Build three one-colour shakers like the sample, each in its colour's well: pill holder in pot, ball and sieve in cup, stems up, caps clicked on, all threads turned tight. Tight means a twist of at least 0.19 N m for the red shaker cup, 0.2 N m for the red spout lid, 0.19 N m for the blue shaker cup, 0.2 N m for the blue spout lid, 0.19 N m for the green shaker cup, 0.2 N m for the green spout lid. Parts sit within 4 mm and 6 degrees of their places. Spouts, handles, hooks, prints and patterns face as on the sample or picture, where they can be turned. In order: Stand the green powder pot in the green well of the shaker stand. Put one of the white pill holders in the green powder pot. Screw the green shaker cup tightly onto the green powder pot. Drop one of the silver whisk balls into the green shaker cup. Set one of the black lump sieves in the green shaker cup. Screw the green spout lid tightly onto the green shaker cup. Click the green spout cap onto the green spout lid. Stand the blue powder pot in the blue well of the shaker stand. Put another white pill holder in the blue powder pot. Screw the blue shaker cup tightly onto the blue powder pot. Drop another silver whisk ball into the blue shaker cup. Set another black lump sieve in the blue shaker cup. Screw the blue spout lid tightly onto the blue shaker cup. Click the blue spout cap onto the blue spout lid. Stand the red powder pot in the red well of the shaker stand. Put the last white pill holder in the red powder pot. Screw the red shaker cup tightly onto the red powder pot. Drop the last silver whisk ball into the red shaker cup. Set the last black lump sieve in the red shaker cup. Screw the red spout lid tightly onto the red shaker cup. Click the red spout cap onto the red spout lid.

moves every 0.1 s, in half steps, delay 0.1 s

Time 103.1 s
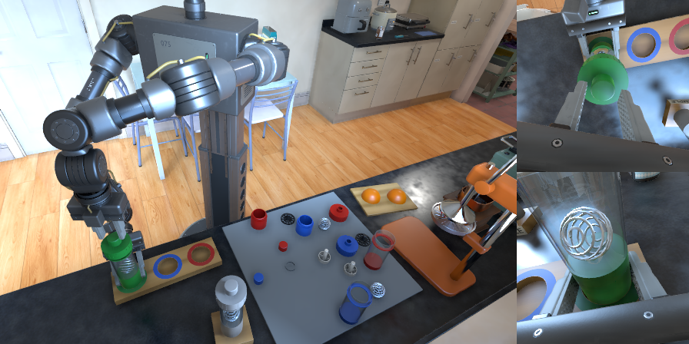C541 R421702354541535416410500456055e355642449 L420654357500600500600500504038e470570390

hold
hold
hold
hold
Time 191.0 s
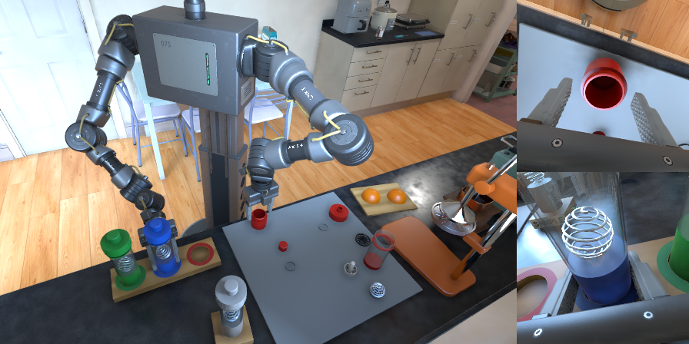C541 R443702367541535416410500457056e364649451 L511698417500600500586500551071e559600391

L500520500
L500510500
hold
hold
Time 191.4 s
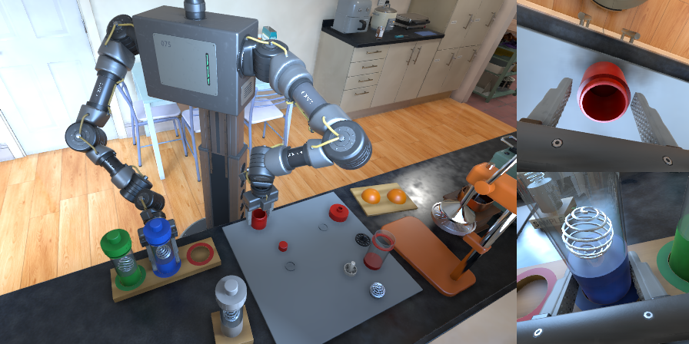C541 R443702367541535416410500457056e364649451 L511702417500600500586500551071e560602391

L500500500500500500480
hold
hold
hold
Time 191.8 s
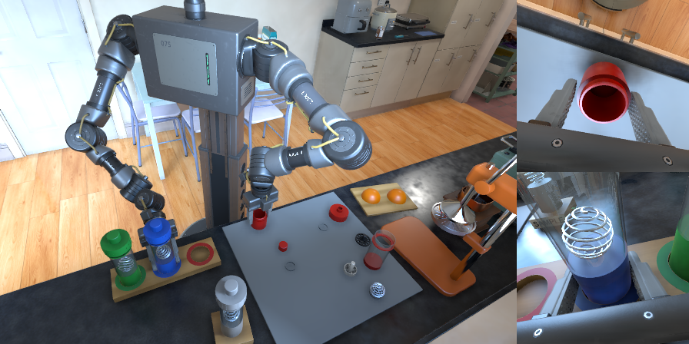C541 R443702367541535416410500457056e364649451 L511702417500600500586500551056e560602391

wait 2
R500500500500500500517 L499498502500500500494
L499490502
L498484499500498500500
L492480494500488500500
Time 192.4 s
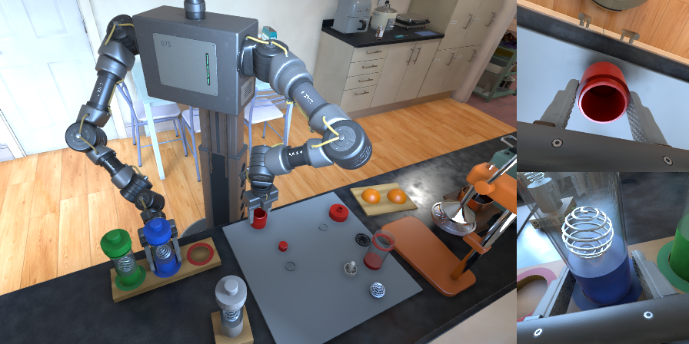C541 R443702367541535416410500457073e364649451 L511700417500600500585500552056e560601391

R499500502 L485480489500480500500
R493498510 L474482479500476500500
R488494521 L464486472501474498500
R485492537 L452488462501474498500
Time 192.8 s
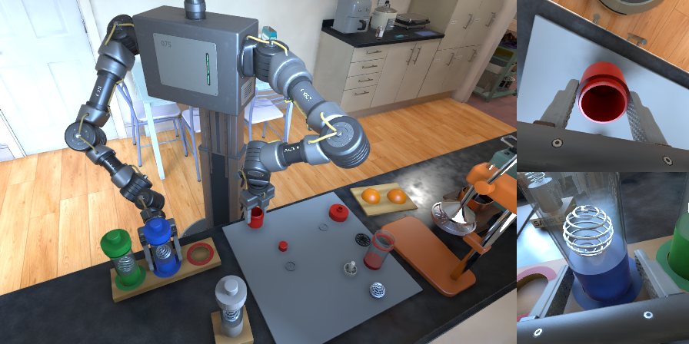C541 R442701369541535416410500457073e362649452 L506697413500600500575500566056e554598388

R483490550500498500500 L442488455500474500500
R492490556 L441488452500474500500
R505492555 L441488452500474500500e447480477
R528494553 L441492452499476502500e445482481
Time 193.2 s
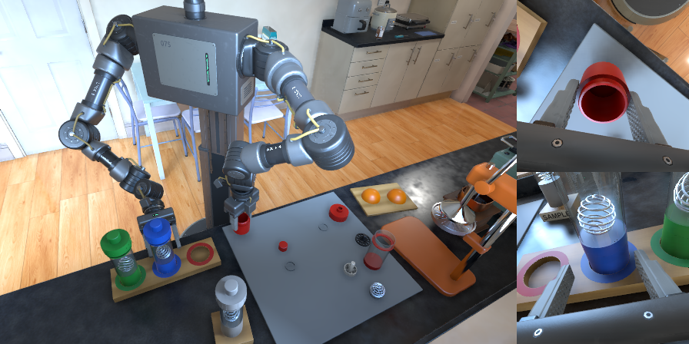C541 R440699380541535416410500456073e356650456 L493694403500600500561499579056e543595383

R548496549 L441494450499476502500
R558496541 L441494450500474500500
R562496533 L441494452500474500500
R556496522498500499500 L442496453498474499500
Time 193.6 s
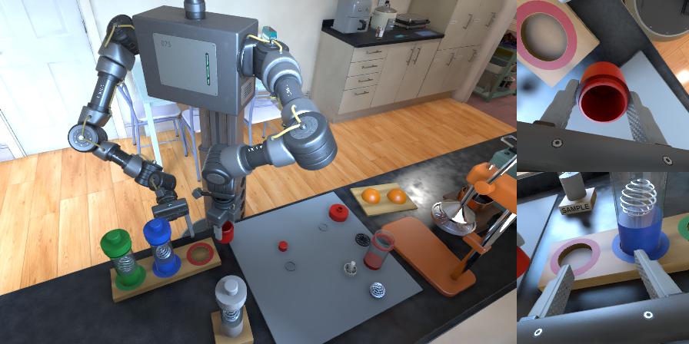C541 R452698389541535416410500456073e363655458 L481693392500600501545499589056e532593380

R546498515 L443498456497474501500
R533498509 L450500461499474502500
R523498507500498500500 L458502467500476500500
L467504471500474500500
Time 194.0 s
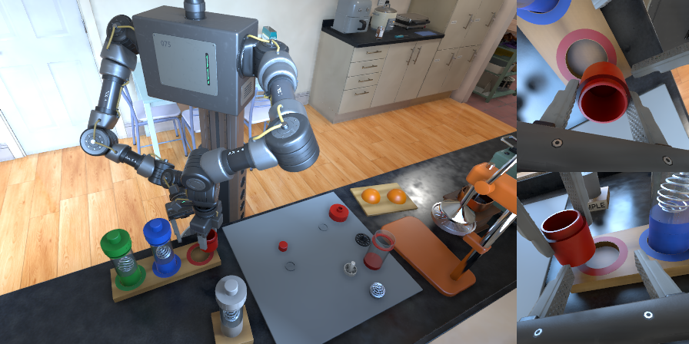C541 R460698391542534416410500456073e370657459 L470693384500600500528500596056e523594378

L473504478500474500500
L482506487500474500500
L490506493498476499500
L497504496
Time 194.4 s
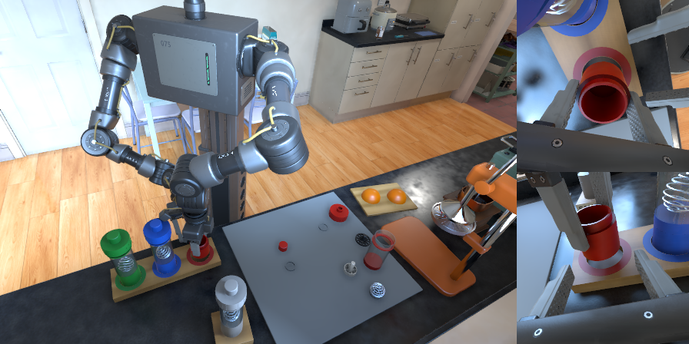C541 R460698391542534416411500455073e370657459 L466694381500600500509500600056e519596378

L500500500500496500500
L500500500
hold
hold
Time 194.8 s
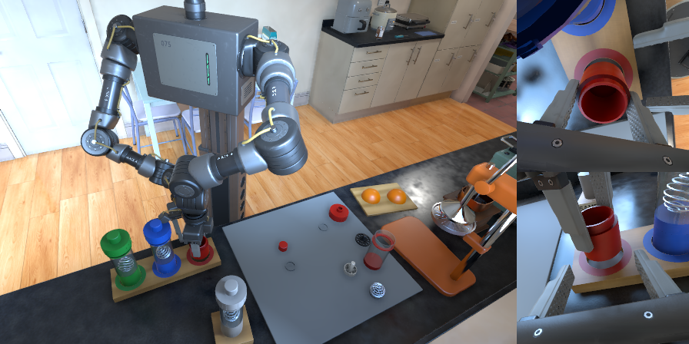C541 R460698391542534416411500455073e370657459 L466695380500600500507500600056e519596378

L499506502
L499514502
L502514501
L502510501
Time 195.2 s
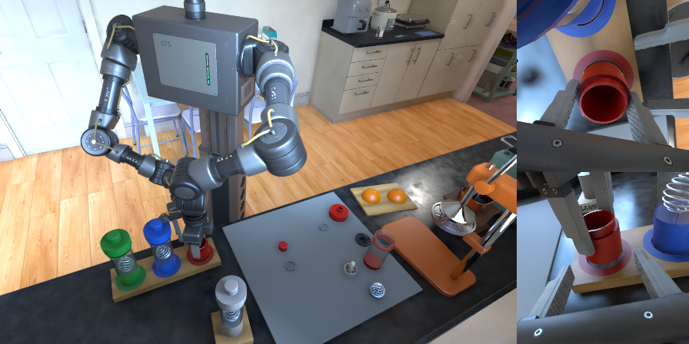C541 R460698391542534416411500455073e370657459 L466697381500600500507500600056e518598379

L500508500e500500500
L500508500e496502500
L500506500
hold
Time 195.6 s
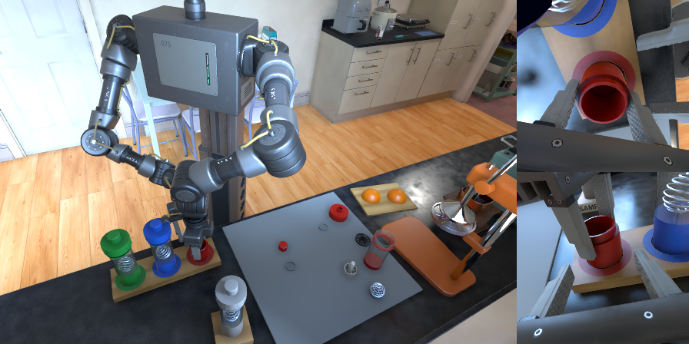C541 R460698391542534416411500455073e370657459 L466699380500600500507500600056e518598379

hold
hold
L500506500
L500514500500500500510
L499512502
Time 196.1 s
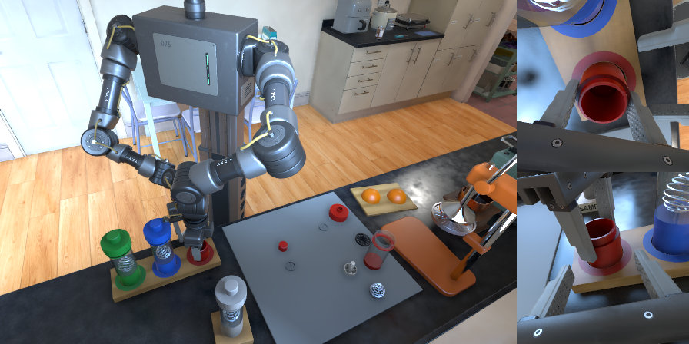C541 R460698391542534416411500455073e370657459 L466700380500600500507500600056e518599379

hold
hold
L500498500
L500486500500498500500
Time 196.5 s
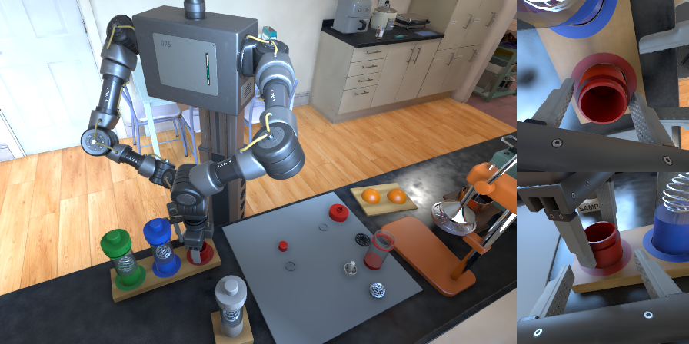C541 R460698391542534416411500455073e370657459 L466701381500600500507500600066e518600379

L500472500500496500500
L502464501500494500500
L509462500500494500500
L529472498500494500500
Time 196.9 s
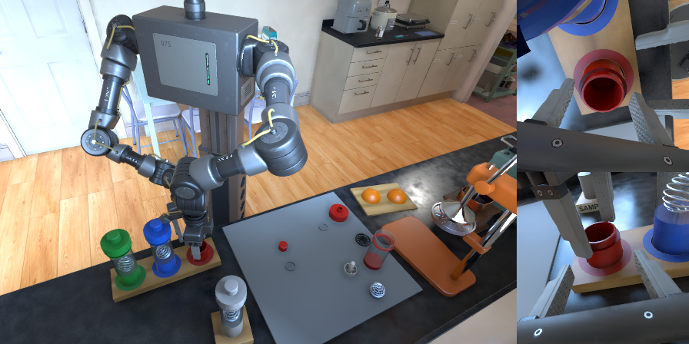C541 R460698391542534416411500455073e370657459 L466694381500600500503500600066e520596378

L553484496500494500462e554480503
R503500499 L580494495500496500500e575482509
L597494495500496500500
L606494495500494500500
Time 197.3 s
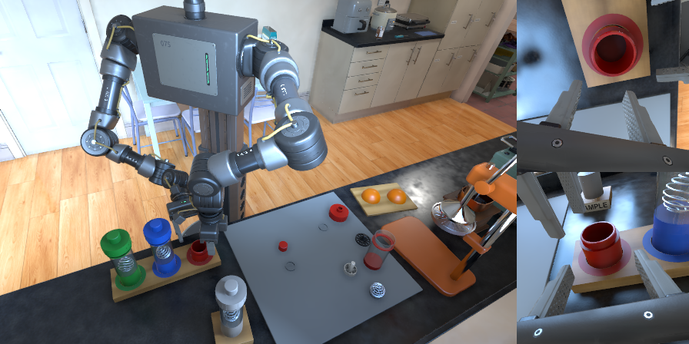C541 R460698391542534416411500455073e370657459 L482691379500600500500500600035e535592380

L608496496500494500500
L607496497500496500500
L605496496500496500500e591486541
L606498495500494500500
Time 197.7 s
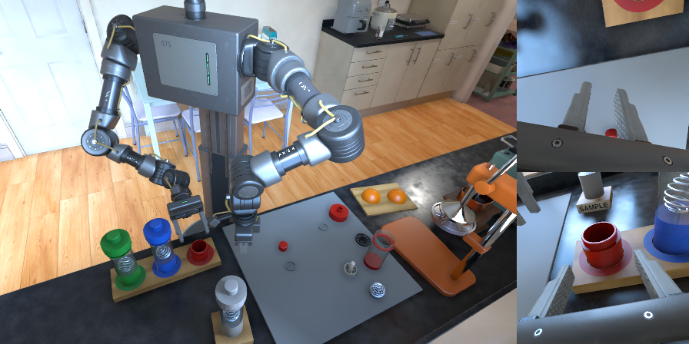C541 R460698391542534416411500455073e370657459 L505691378500600500496500600028e557590388

L607498493500494500500
L609498494500494500500
L608500496500494500500
L606500495
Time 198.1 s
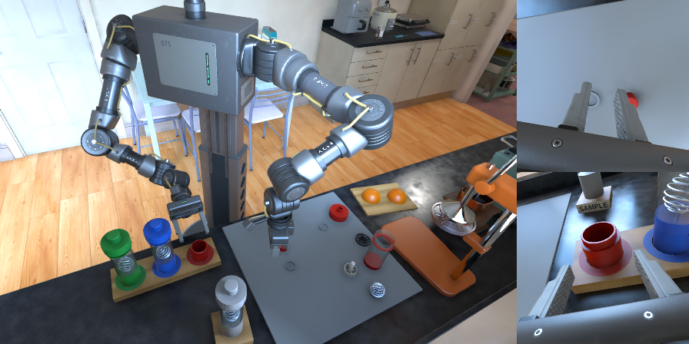C541 R460698391542534416411500455073e370657459 L528690376499600500492500600028e575589400

L606500495501496498500
L606500495501494498500e552488553
L609500494500494500500
L605500494500494500500
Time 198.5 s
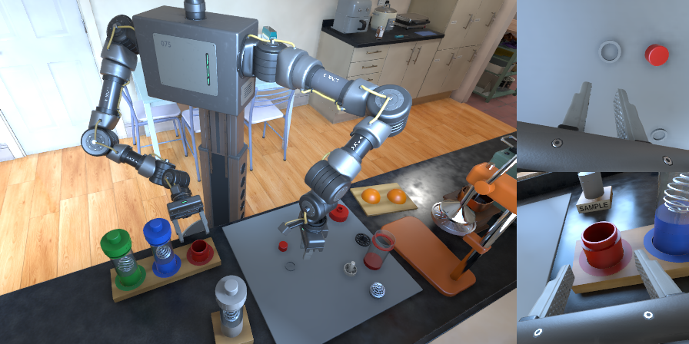C541 R460698391542534416411500455073e370658458 L551690375500600500488500599028e587587412

L606502495500494500500
L602504495498494499500
L595506496
L580506495501496498500
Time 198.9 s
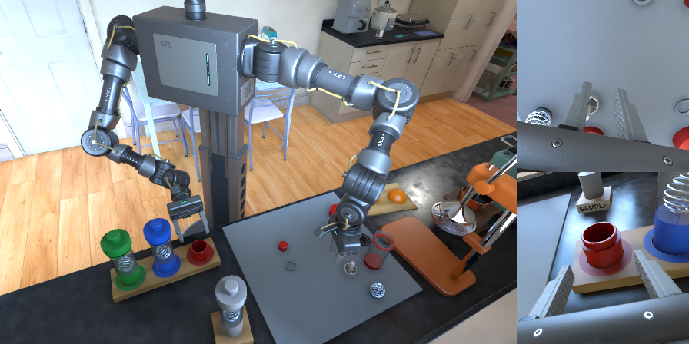C541 R460698391542534416411500455073e370658458 L573691374499600500484500599028e593588421

L563506497501494498500
L544506496500494500500
L525506498498494499500
L512504499
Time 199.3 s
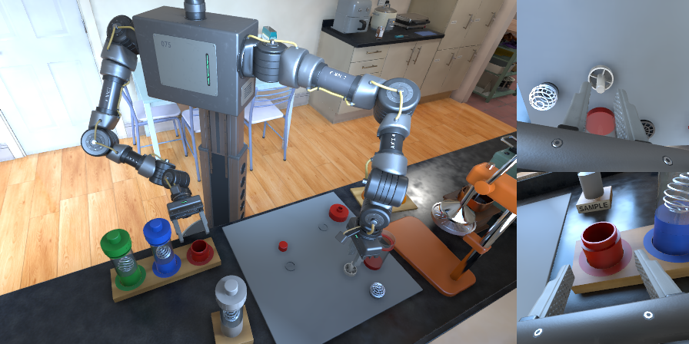C541 R460698391542534416411500455073e370658458 L583693373500600500480500598028e594588422

L504502502
hold
hold
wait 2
L500510500
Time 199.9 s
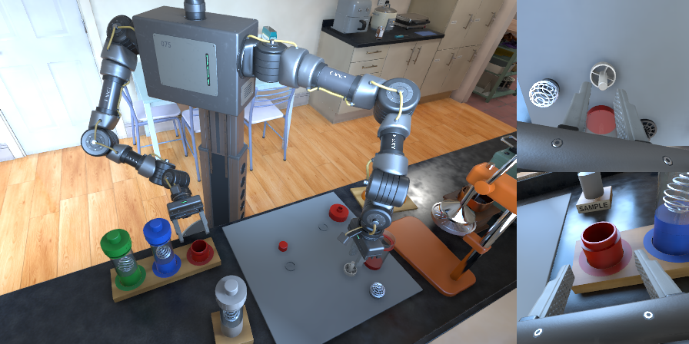C541 R460698391542534416411500455073e370658459 L584693373500600500480500598028e594589423

L500520500
L499526497
L500528500
L500522500
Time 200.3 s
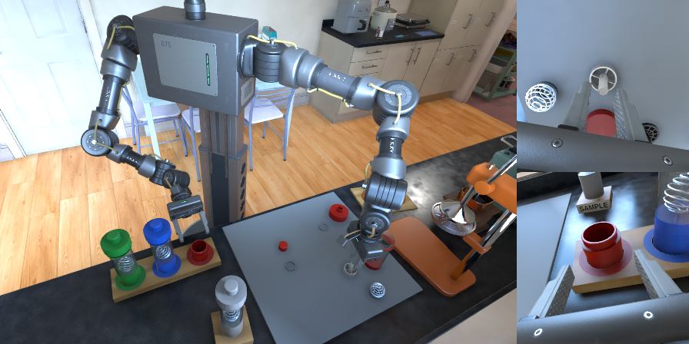C541 R460698391542534416411500455073e370658459 L584697373500600500480500598028e593590420

L499516502e493502486
hold
hold
hold
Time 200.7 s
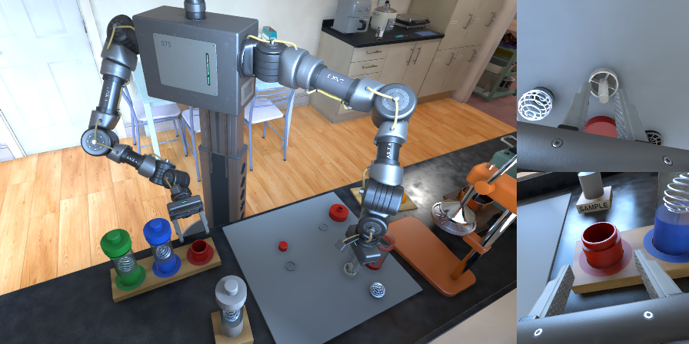C541 R460698391542534416411500455073e370657459 L584700373500600500480500598028e592590419

L500500500500500500480
hold
hold
hold
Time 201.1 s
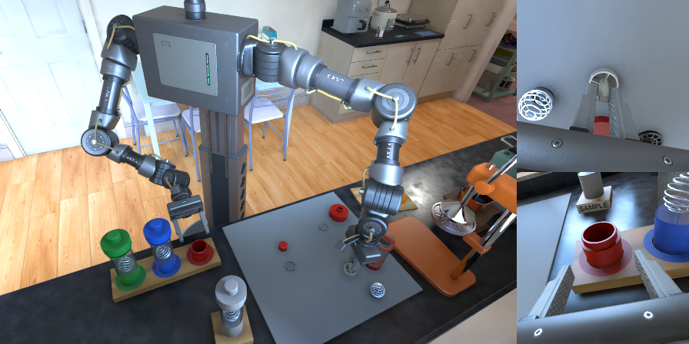C541 R460698391542534416411500455073e370657459 L584700373500600500480500598011e592590419

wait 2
L499492502
L497480501
L487472500
L463470503500496500500
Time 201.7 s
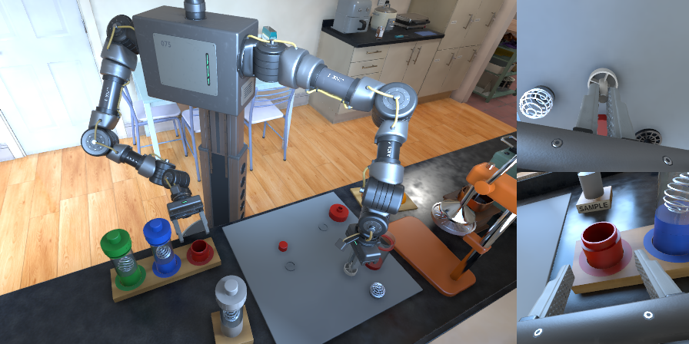C541 R460698391542534416411500455073e370657459 L583698373500600500480500598011e593589420

L435472503500494500500
L412472505502494501500
L398474505502494501500
L394476505500494500500
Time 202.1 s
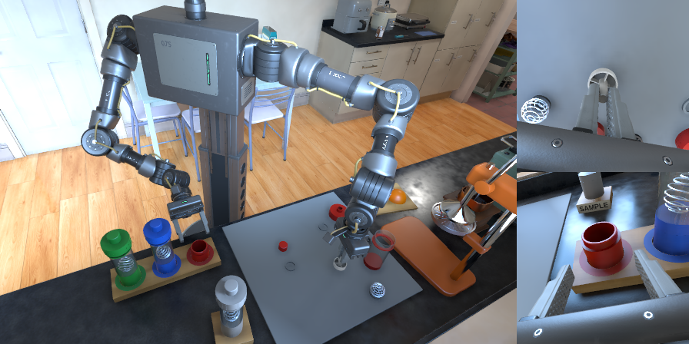C541 R460698391542534416411500455073e370657459 L569692374500600500476500597011e591588418

L392478504500494500500e470492460
L391480506500494500500e460490448
L391482506502494501500
L391484506502494501500
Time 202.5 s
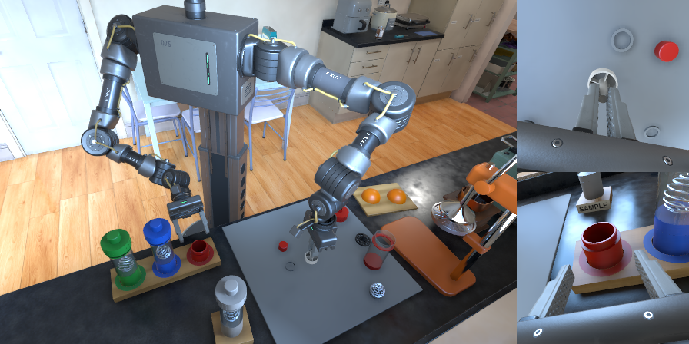C541 R460698391542534416411500455073e370657459 L546687375500600500471500596011e583586408

L390484508500494500500
L391484506500494500500
L393484507502494501500e428496442
L388486507502494501500e416492439
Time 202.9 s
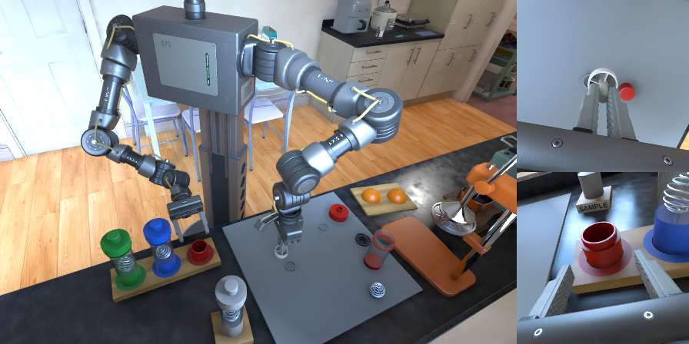C541 R460698391542534416411500455073e370657459 L522684377500600500467500594011e569586396

L391488506500494500500
L391490506500494500500
L389488505500494500500
L391492506500494500500
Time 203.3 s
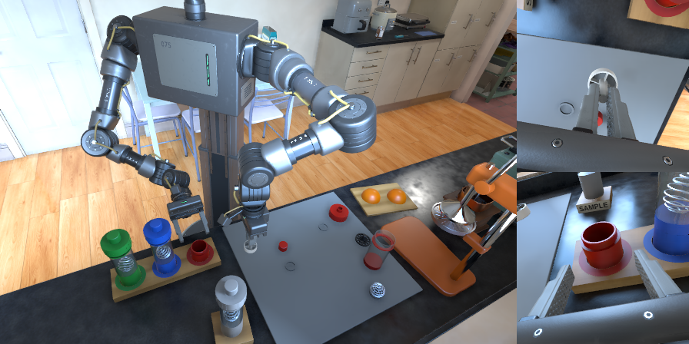C541 R460698391542534416411500455073e370658458 L499682378500600500463500593011e550586385

L391494506499494502500e397500465
L395498506499494502500e400502473
L410500504500494500500e412504481
L425504505502494501500e425508487
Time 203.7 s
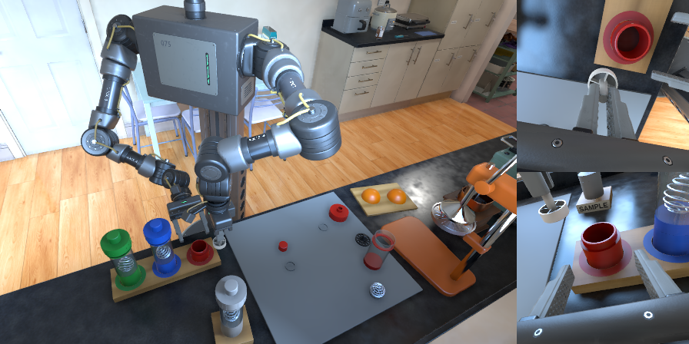C541 R460698391542534416411500455073e370657459 L476681380500600500459500591011e529586379

L448508502500494500500
L466510502499494502500
L483512503
hold
